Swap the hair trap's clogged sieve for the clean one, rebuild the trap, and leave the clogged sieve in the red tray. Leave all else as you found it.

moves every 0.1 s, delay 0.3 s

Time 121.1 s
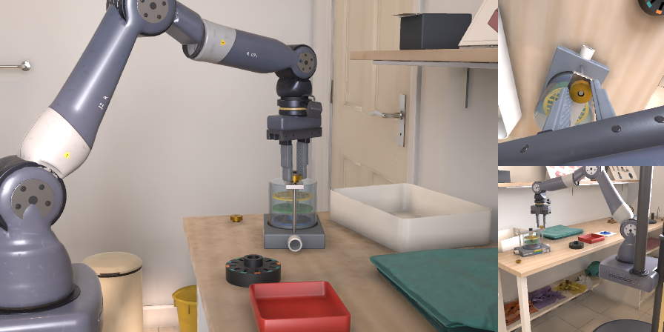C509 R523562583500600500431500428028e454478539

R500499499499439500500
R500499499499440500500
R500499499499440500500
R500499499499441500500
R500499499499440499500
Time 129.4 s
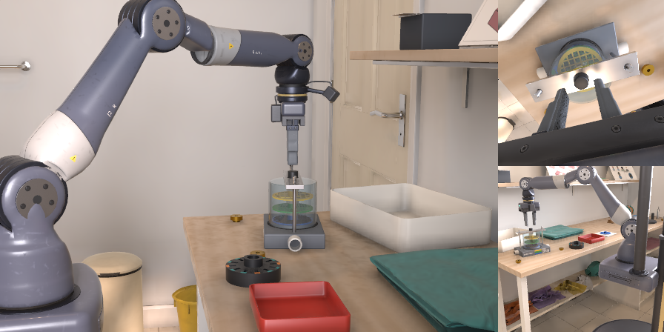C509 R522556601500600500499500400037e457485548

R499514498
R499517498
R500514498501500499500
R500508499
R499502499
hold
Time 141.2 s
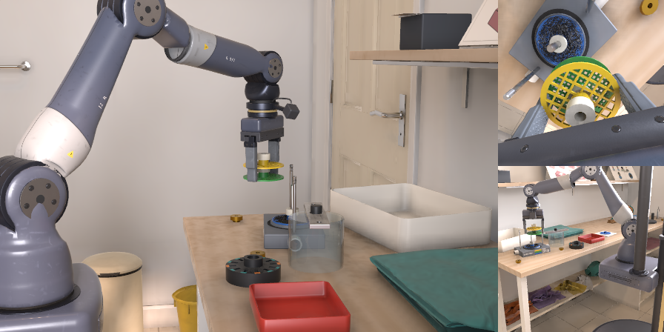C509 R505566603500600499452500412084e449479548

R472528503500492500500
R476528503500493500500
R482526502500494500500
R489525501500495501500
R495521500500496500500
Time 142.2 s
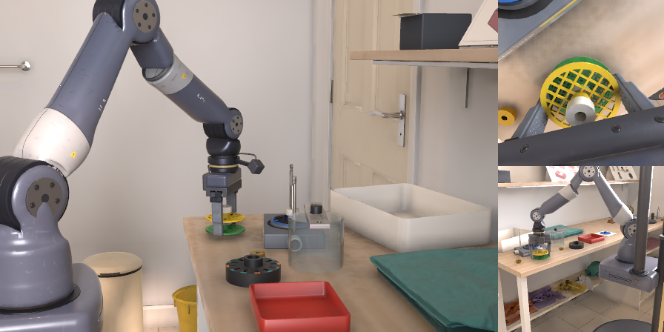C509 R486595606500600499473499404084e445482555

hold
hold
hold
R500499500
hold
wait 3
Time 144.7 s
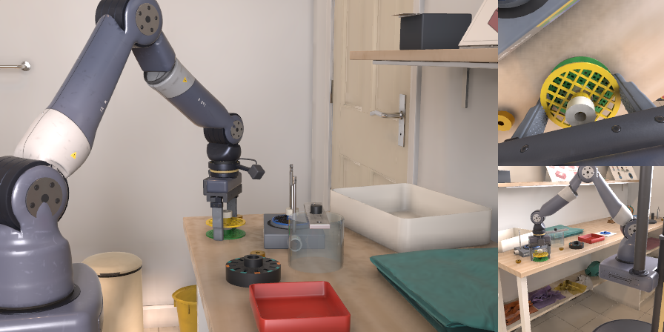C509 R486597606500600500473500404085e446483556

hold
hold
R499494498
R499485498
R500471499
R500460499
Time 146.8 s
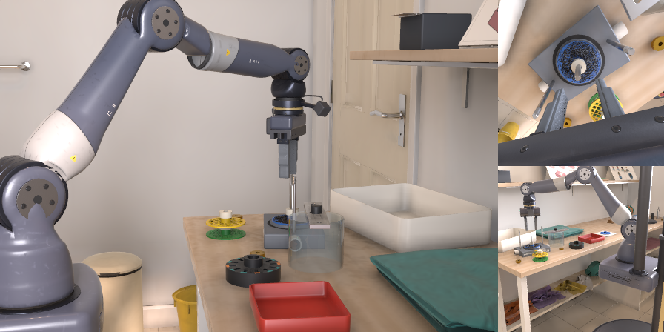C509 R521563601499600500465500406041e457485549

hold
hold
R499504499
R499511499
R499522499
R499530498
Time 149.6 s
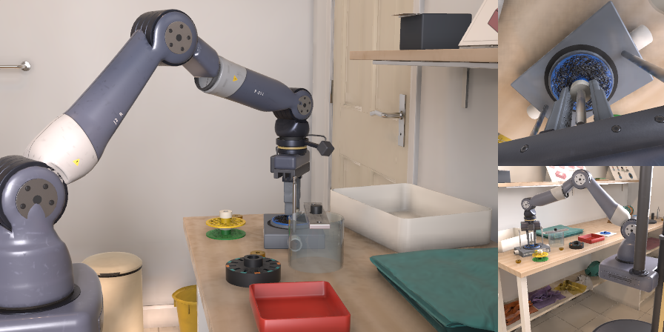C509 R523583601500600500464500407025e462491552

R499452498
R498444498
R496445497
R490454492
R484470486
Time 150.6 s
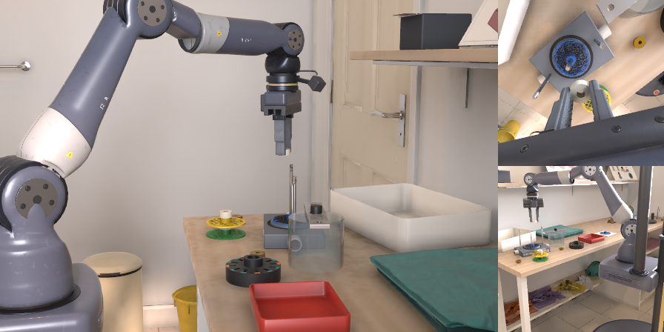C509 R516552595500600500464500407025e451478543

R472544478
R472544478
R473543479
R479541483
R487537489
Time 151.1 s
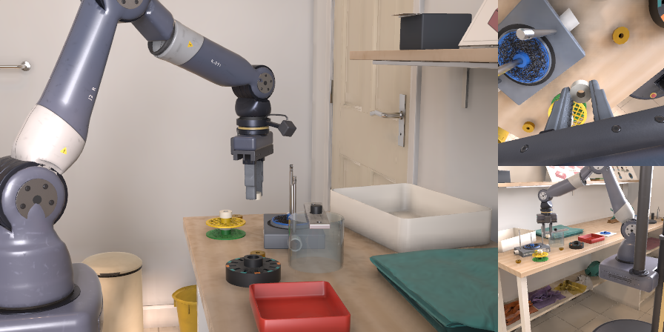C509 R500574584500600500464500407025e443473537

R494528494
R498516498
R499507499
hold
hold
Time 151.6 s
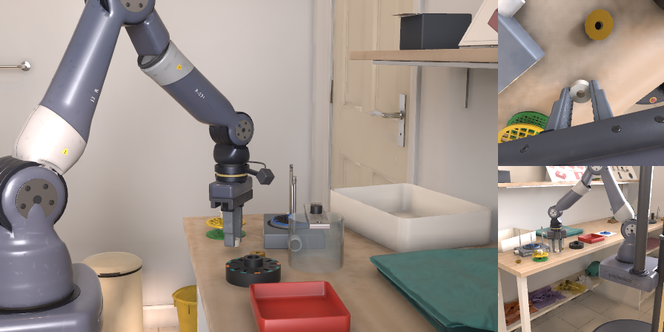C509 R491594576500600500464500407025e446474540

R500500499501499500517
hold
hold
hold
hold
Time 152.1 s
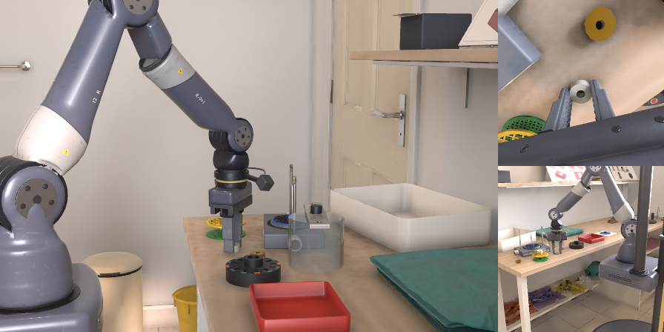C509 R491596576500600500465500406032e447475540

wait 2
R500492499
R500484500
R502471501500497500500
R505461503499493500500
R511457508500491500500
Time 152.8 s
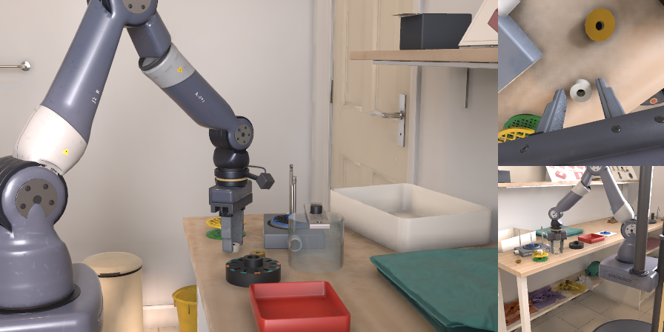C509 R491594576500600500465500406042e446475540

R518459513500490500496
R525465519500490500500
R531472524500491500500
R535481527500491500500
R536487527500492500500
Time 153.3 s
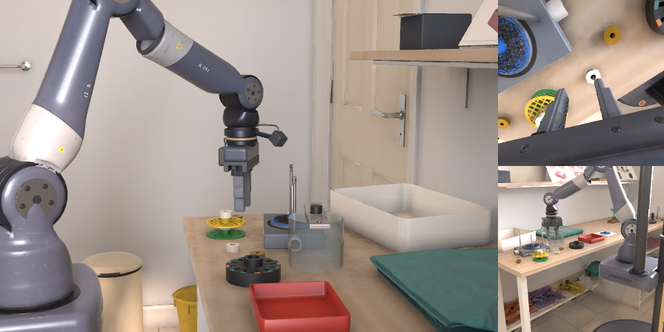C509 R497574581500600500479500402038e441471535

R536489527500492500500
R534490526500493500500
R525492519500495500500
R515495511500497499500
R507497504
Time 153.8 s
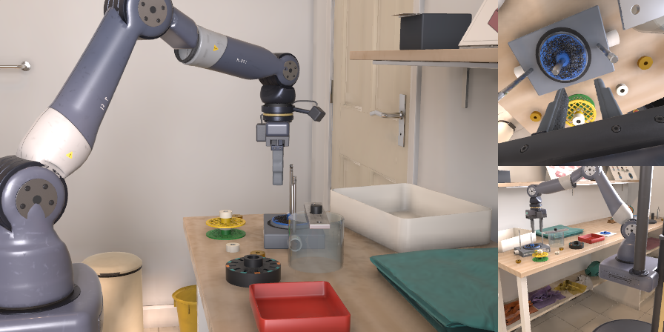C509 R517565596499600500495500400038e452480544

hold
R499499499501500500500
hold
hold
R499505499
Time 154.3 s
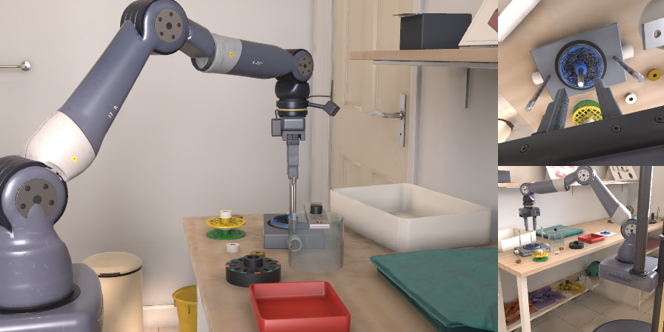C509 R523563601500600500499500400038e458486549

R500512499
R500525499
R499535499
R499538499
R499535499
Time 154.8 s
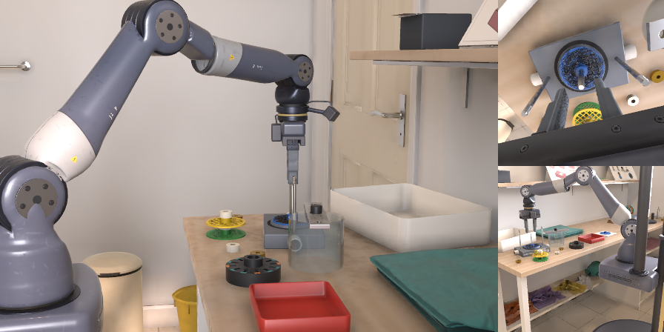C509 R523567601500600500499500400038e459486549

R499526499
R500515499
R499507499
hold
hold
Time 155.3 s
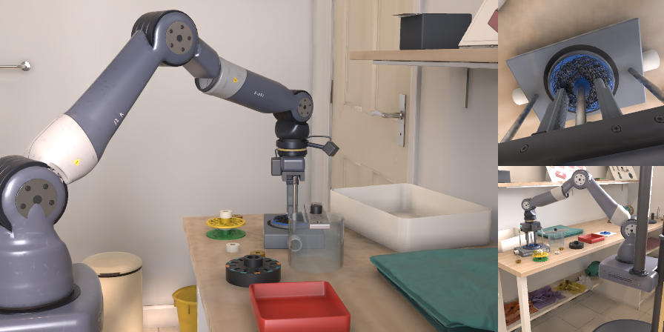C509 R522585601500600500499500400038e462491552

R500498499
R500498499500500500476
hold
hold
hold
hold
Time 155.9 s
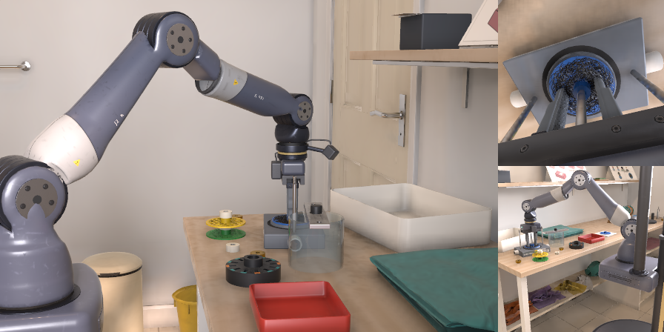C509 R523586601500600500499500400037e463492553

hold
hold
R499499499500500500490
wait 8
R499491498
R499481498
R499465499
R499453499
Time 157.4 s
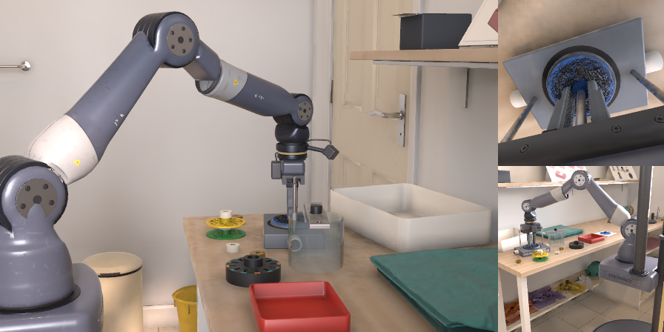C509 R523586601500600500499500400021e463492553

R499445499
R498446497500501500500
R498445491
R499449483500502500500
R499461470500503500500
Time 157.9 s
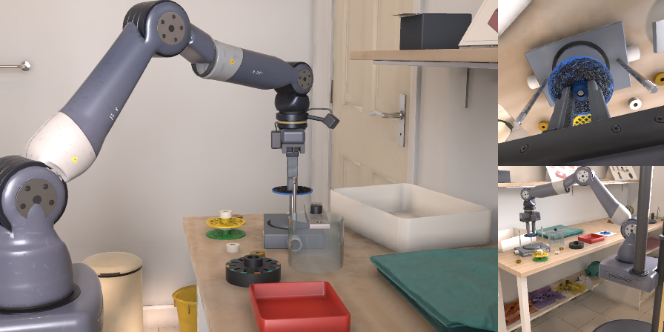C509 R522567601500600500499500400021e459487549

R498475457500503500500
R498492450500503500500
R498506447
R498514446499502500500
R497516446499502500500
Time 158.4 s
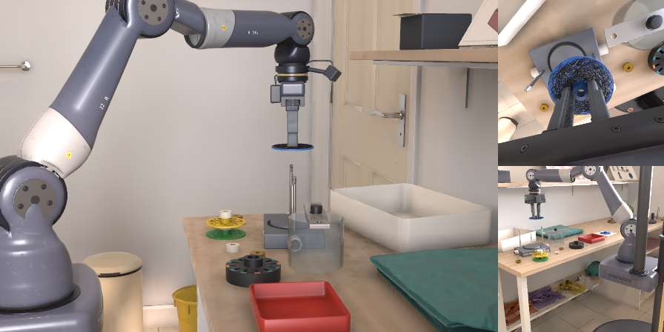C509 R522544588500600500495500400021e452478540

R497516448500502500500
R498517447500502500500
R498517447500502500500
R498517447499502500500
R498516447499502500500
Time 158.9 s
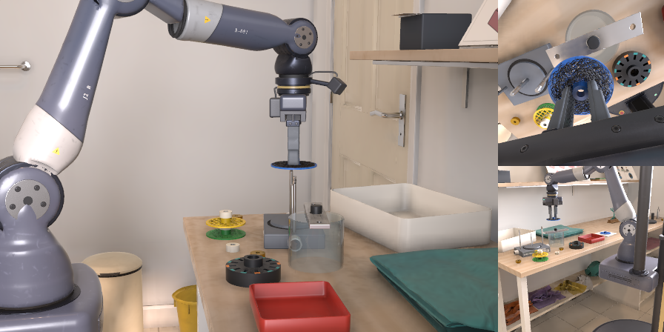C509 R521551560500600500491500400021e446471526

R498517448499502500500
R497517446500502500500
R498516448500502500500
R498517448
R498517448499502500500
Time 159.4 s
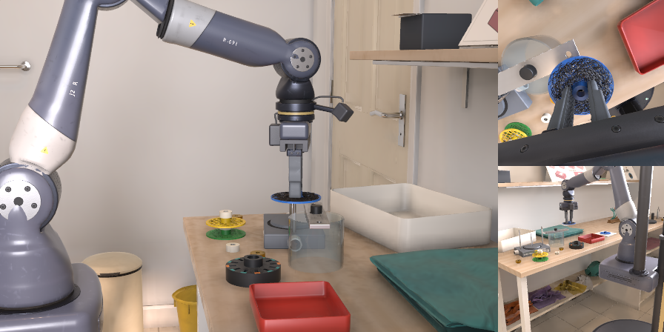C509 R520561532500600500487500401021e443468517

R497517448
R498519449499502500500
R498526457499502500500
R499532466500502499500
R499529480500502499500
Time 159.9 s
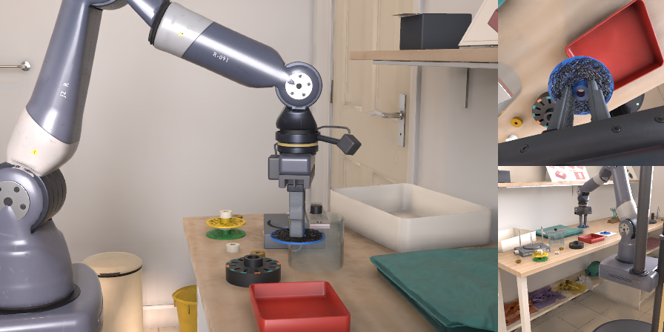C509 R518570503500600500484500401021e445469508

R499521492
R500510499
hold
hold
R499499500
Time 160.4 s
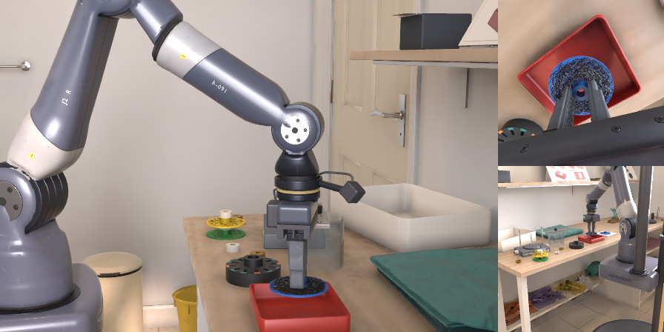C509 R518584488500600500480500402021e453473501

hold
hold
R500500501
hold
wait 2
R500507500
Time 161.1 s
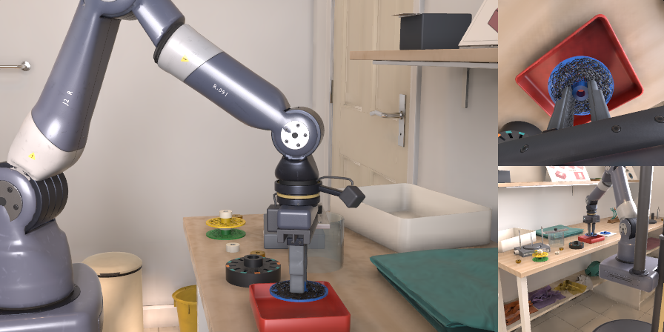C509 R518585489500600500480500402021e453473501

R500515500
R499519500
R499517500
R499510500
hold
hold
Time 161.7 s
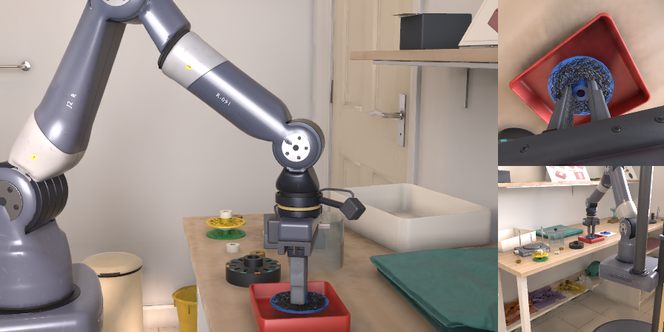C509 R518591489500600500480500402021e456475501

hold
R500500499
R500502499
R500503500
R500504500
R499504500
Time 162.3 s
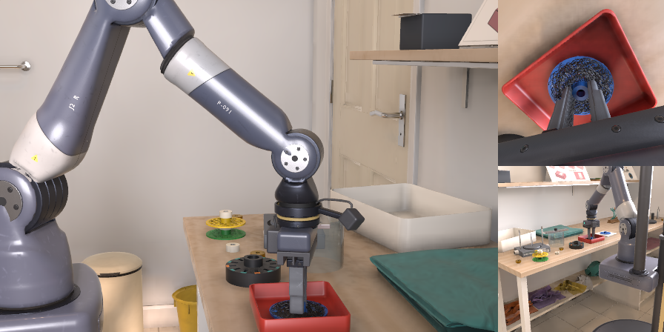C509 R518593489500600500480500402021e458476500

R499500500
hold
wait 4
R500500500500500500517
hold
hold
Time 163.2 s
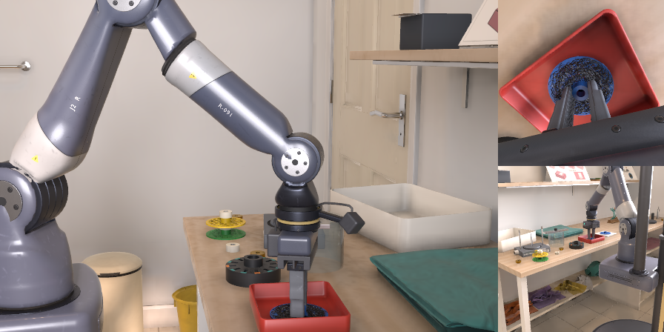C509 R518595489500600500480500402021e459476500

R499499500
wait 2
R500498499
R499492499
R499484500
R500471500500501501500
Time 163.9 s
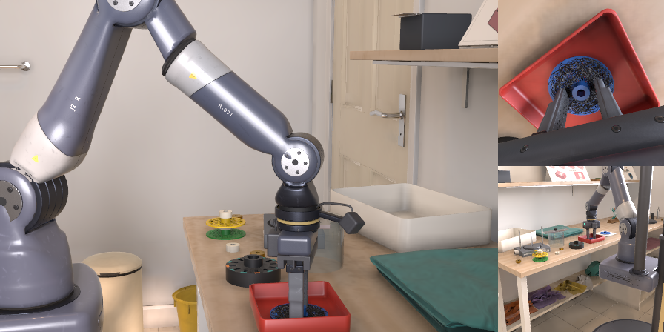C509 R518595489500600500480500402038e459476500

R500459499500503501500
R501453495500505500500
R503454488500507500506
R507464477500508500500
R510477468500508500500
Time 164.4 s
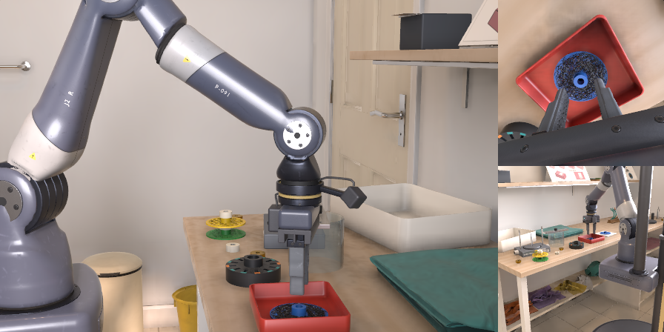C509 R518583488500600500479500402038e452473502

R513493460500508500500
R514507456500507500500
R515516454500506500500
R515519455499506500500
R514521456499506500500
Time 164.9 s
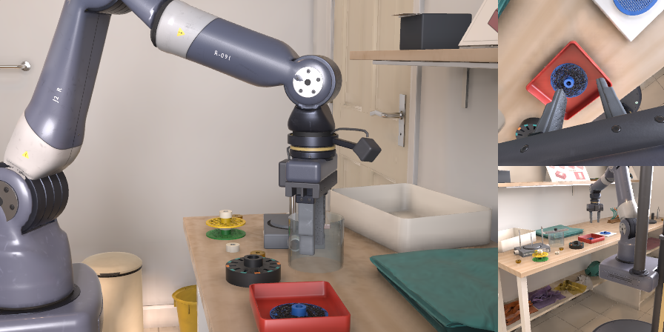C509 R522567475500600500465500406044e450472498

R514520457500505500500
R513519458500505500500
R512518462499505499500
R509513472499504499500
R506508482
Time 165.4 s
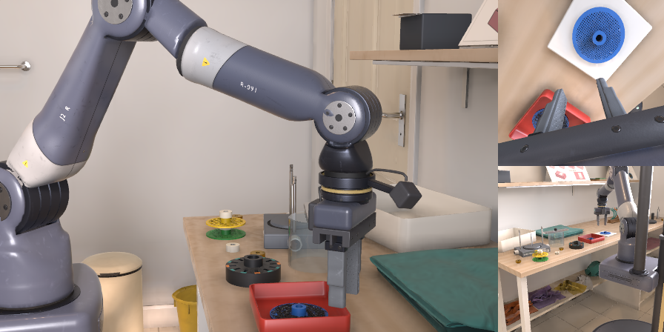C509 R531577450499600501455500411044e462483484

R502503492
hold
hold
hold
hold
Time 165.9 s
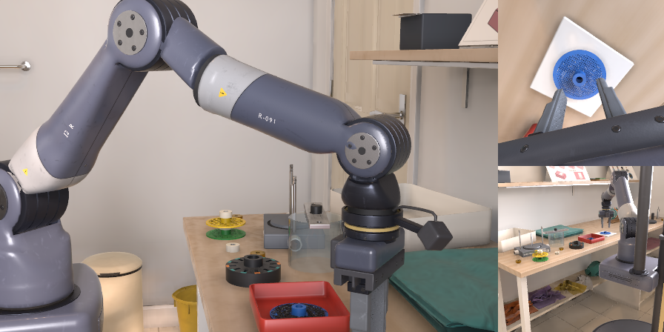C509 R535584437500600500450500413044e468491476

hold
R500504501500501500494
R501510501
R501517501
R501521501
R501519501
R500512500
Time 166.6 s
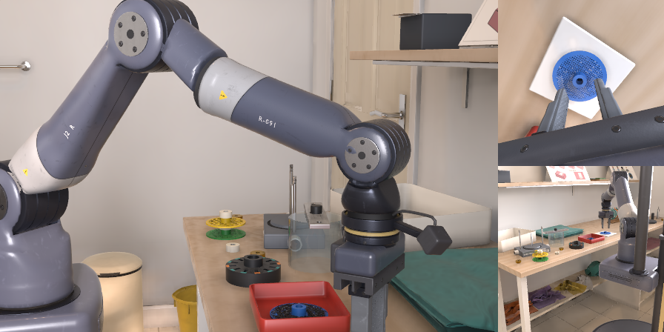C509 R535586437500600500449500414038e469492476

R499506500
hold
hold
hold
R499499500500500500477
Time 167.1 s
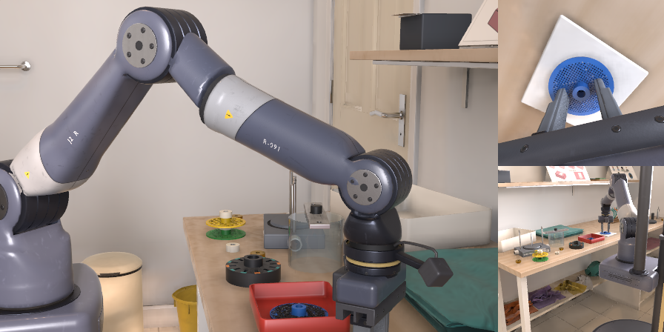C509 R536594437500600500449500414038e471495475

hold
R500499501
hold
hold
R499499500
hold
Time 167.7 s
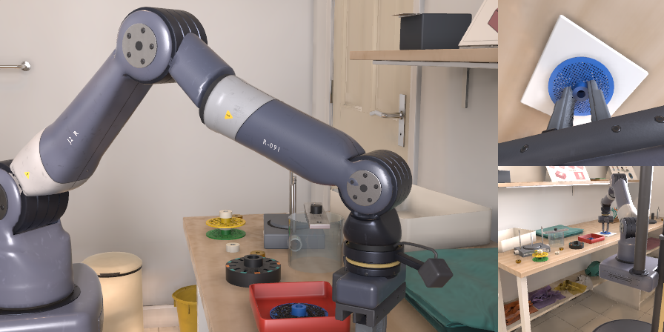C509 R536594437500600500449500414021e471495475

R499499500500500500490
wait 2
R499491501500499500500
R499482504
R498477516500497500500
R497477529500496500500
R496479543500496500500
R495484551500496500500
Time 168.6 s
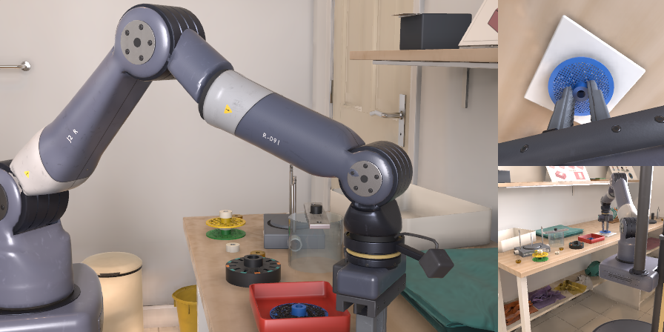C509 R536590438500600500450500413020e470494475

R494486555500495500500
R494487554500496500500
R495487554501496500500
R495487554501495500500
R495487553501495500500
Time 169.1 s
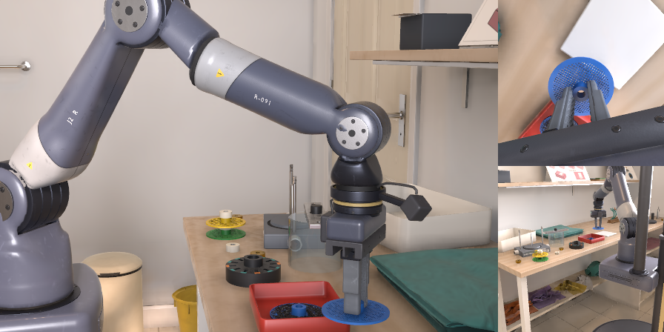C509 R534580461500600499457499410020e464483489

R495487553500496500500
R494487553500496500500
R494486554501496500500
R495487553501496500500
R495487553501496500500
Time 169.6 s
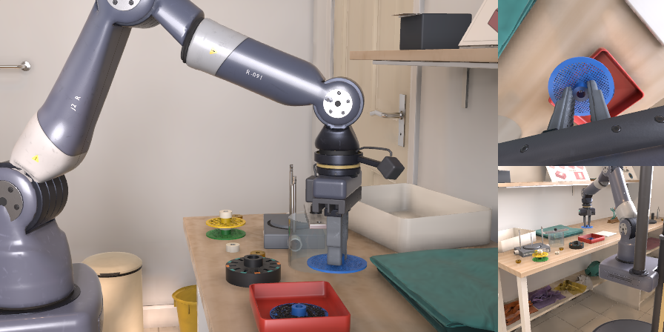C509 R532574490500600499465499407020e458476502

R495487553500495500500
R495486554500495500500
R495487553501496500500
R495487554501496500500
R495487553501496500500
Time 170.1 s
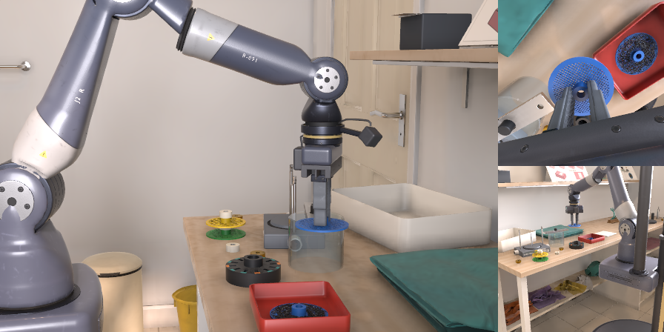C509 R529567519500600499472499404020e452472514

R495487553501495500500
R495487552501495500500
R494487553500496500500
R494487554500496500500
R495487552501496500500
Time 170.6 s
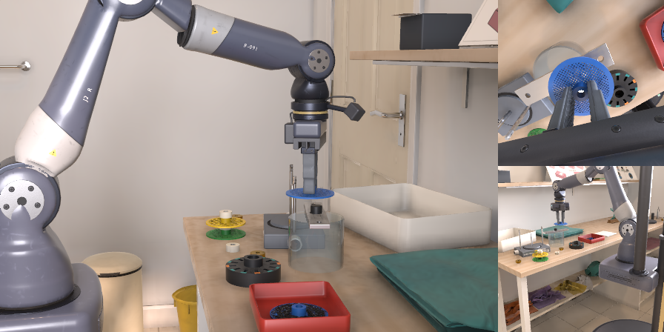C509 R527560549500600500481500402020e451473524

R495487553501496500500
R495488553501495500500
R495494550500495500500
R495502547500495500500
R496518535501495500500
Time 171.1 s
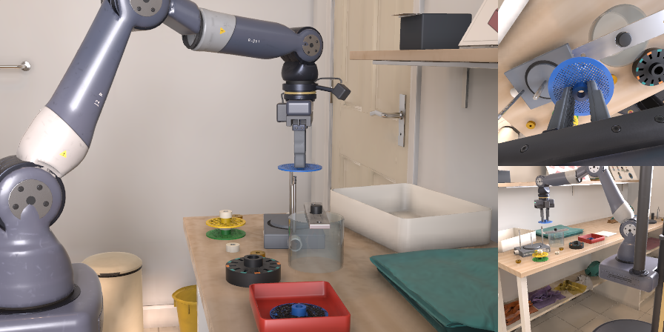C509 R524553578500600500488500401020e453477536

R498530522501495500500
R499530510
R499522503
R499509499501499500500
R499502498
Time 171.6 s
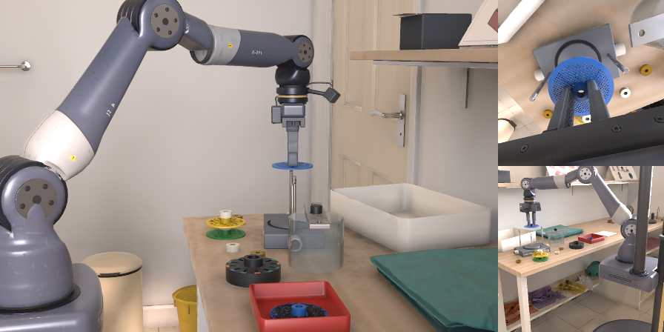C509 R523558600500600499498499400020e457485548

hold
hold
hold
hold
hold
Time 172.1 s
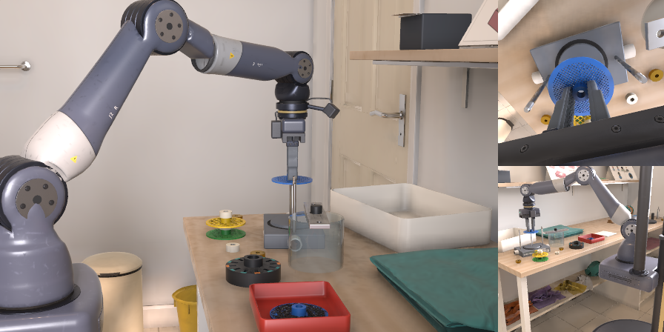C509 R522564601500600500499500400020e458486549

R500498498
hold
R499499498
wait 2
R500500499
R500502499
R500504499
R499504498
R499505498
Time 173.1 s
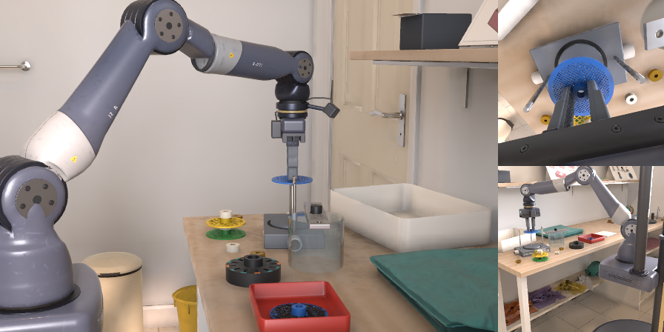C509 R523564601500600500499500400020e458486549

R499505499
R500505499
R499504499
R499502499
R499500499
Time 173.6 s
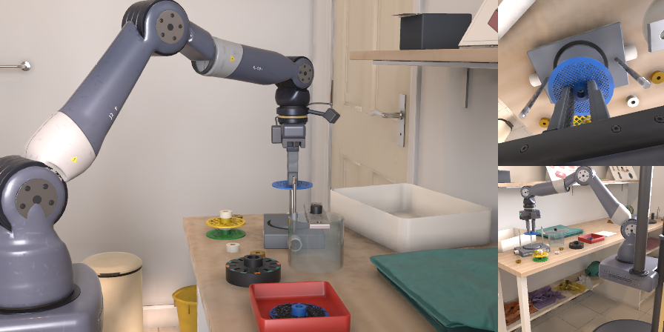C509 R523567601500600500499500400020e459487549

hold
hold
R499504498
R499511498
R499520499
